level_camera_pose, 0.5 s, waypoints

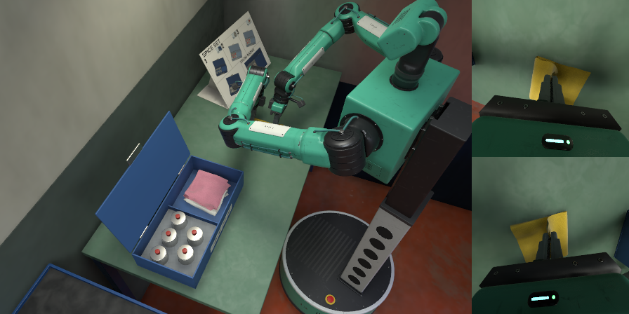R 165 1203 1135, -14 96 -24, -36 -27 -89, 4. L 66 1207 1178, -8 96 -27, 35 28 89, 3. Base. Camera 2135, -1 78 62, 100 1 0
R541801534486596476464473411004 L517802544492596473535528589003 B500500500

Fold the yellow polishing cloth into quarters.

R545808542482592466465462414006 L520809552488592464534538586000
